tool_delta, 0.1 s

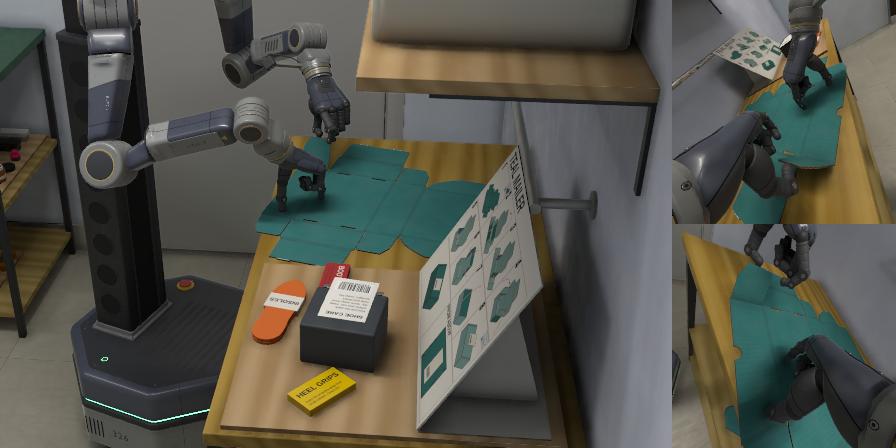R -62 969 1759, 2 100 -1, 84 -1 55, 53, tips 12 -1 124, 13 90 125, 6 44 69, -10 41 61, -21 40 56. L -19 922 1927, 6 98 -17, -35 19 92, 25, tips 16 -20 105, 16 -77 107, 6 -43 74, -10 -40 66, -22 -39 60. Base. Camera 985, 0 50 86, 100 -1 0

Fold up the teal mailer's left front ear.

R502499510501501499485t503505501i502499501m500500501r500500500l500500500 L518478508503500499501t503501499i500500500m500500500r500500499l501500499 B500500500
